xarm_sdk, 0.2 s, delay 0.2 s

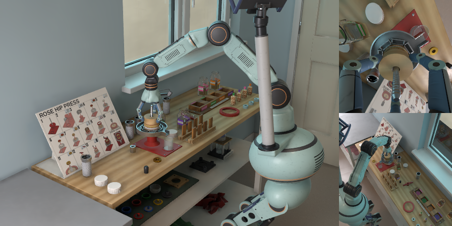R 474 267 143, 0 -1 -100, -36 93 0, 67, tips 0 -41 146, 37 20 146, -36 21 146. Base. Camera -809 1884 1041, 54 -74 -39, -81 -59 1
arm.set_servo_cartesian([473.6, 266.9, 142.6, -179.7, -0.3, -159.1])
arm.set_gripper_position(402)
arm.move_thumb(0.0, -41.0, 146.2)
arm.move_index(36.9, 20.4, 146.2)
arm.move_middle(-36.0, 20.6, 146.1)
base.move(0.0, 0.0, 0.0)

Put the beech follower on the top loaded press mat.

arm.set_servo_cartesian([473.7, 267.0, 142.3, -179.8, -0.2, -159.1])
arm.set_gripper_position(614)
arm.move_thumb(0.0, -71.3, 149.5)
arm.move_index(56.9, 32.7, 149.5)
arm.move_middle(-56.6, 32.5, 149.4)
base.move(0.0, 0.1, 0.0)
